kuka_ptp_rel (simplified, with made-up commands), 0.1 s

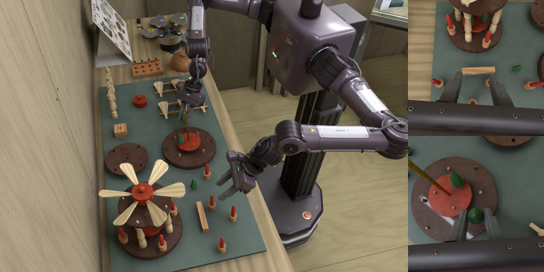R joints 96 39 -107 112 -52 -17 -56, 510 -47 112, 39 29 -87, 57 -82 -2, 26. L joints 121 90 -119 114 -54 -5 -83, 529 380 196, 59 -16 -79, -26 -97 0, 44. Torso joints 772. Base. Camera 810 979 1127, -24 -65 -72, -94 35 0

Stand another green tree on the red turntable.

R: PTP_REL {A1 -0.72, A2 -1.70, A3 -0.04, A4 -0.88, A5 0.98, A6 0.21, A7 -1.83}
R: GRIP(25.4)
L: PTP_REL {A1 0.01, A2 0.01, A3 0.01, A4 0.05, A5 -0.02, A6 -0.03, A7 0.03}
